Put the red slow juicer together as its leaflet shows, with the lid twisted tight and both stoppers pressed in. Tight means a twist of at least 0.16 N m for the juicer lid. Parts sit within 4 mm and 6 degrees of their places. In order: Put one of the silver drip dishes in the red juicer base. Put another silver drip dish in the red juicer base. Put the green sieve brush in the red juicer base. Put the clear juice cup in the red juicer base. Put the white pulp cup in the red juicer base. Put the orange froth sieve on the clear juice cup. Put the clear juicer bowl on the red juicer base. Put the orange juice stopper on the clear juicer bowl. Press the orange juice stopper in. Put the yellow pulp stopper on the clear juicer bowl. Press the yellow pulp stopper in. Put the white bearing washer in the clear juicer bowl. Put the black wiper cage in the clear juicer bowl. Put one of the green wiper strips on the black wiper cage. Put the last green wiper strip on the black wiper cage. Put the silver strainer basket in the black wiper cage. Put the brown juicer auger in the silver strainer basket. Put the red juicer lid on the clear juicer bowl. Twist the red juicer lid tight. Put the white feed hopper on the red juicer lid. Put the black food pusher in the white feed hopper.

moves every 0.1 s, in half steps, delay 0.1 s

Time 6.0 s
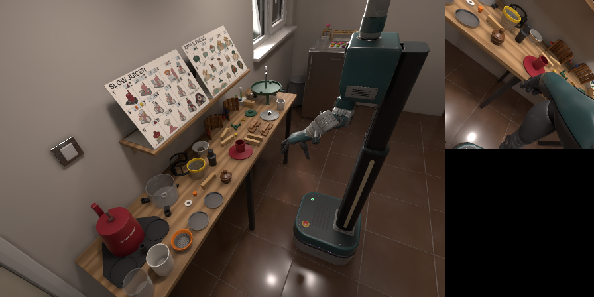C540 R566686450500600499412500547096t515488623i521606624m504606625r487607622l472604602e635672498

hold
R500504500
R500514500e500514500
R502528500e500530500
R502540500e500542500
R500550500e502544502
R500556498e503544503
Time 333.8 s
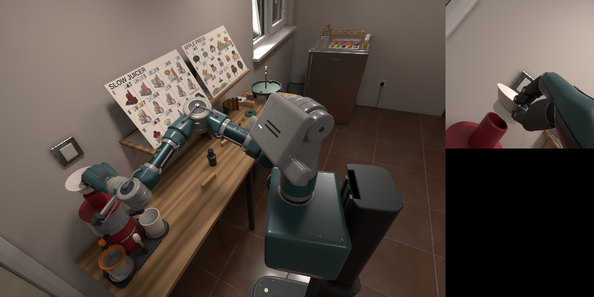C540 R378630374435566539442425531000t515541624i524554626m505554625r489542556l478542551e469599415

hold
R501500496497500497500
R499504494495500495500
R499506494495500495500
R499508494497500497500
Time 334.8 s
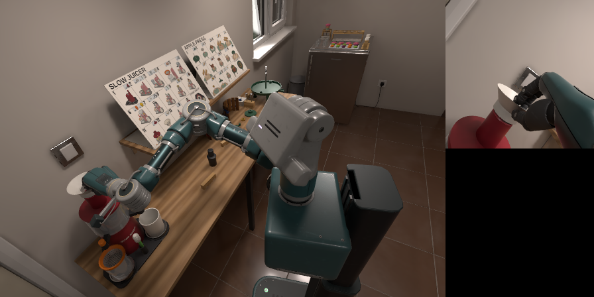C540 R377634373438569536440428534000t515541624i524554626m505554625r489542556l478542551e468602415

R501510496
R501510496t504522491i497486494m501489494
R502512498
R500496498
hold
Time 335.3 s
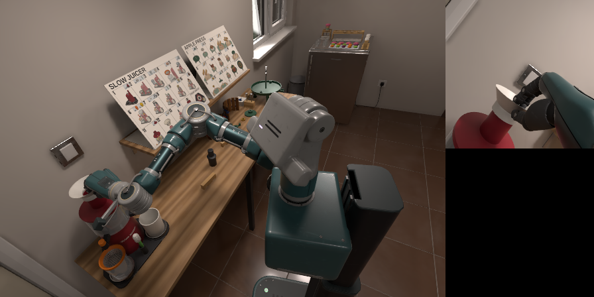C540 R377636372438569536439428534000t516541624i525553626m508554625r489542556l478542551e467603415

hold
hold
hold
hold
R502494498
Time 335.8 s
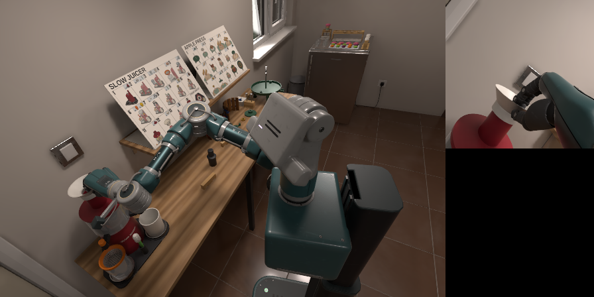C540 R377635372438569536440428534000t516541624i525553626m508554625r489542556l478542551e467603415

R502488498
R500484498
R501486496
hold
R503496497
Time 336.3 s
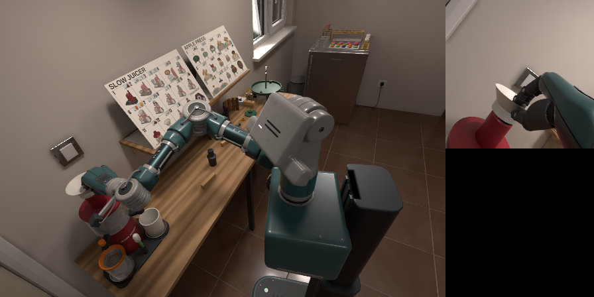C540 R377633372438569536440428534000t516541624i525553626m508554625r489542556l478542551e468602415

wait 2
R504500499502500502500
R506502501501500504500
R506506501501500506500t504523490m497488493
R504508501
R502510498
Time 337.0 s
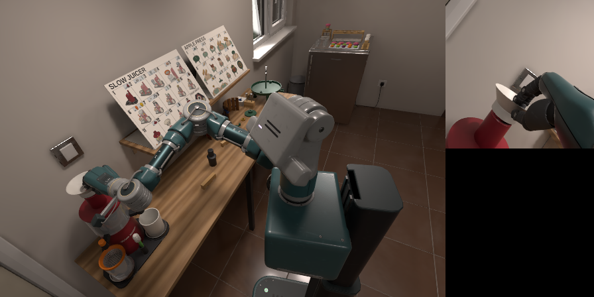C540 R378633373436567537442426534000t516541624i525553626m506554625r489542556l478542551e468603416

R502510498
R503510497m500489494
R503512497
R500500498
hold
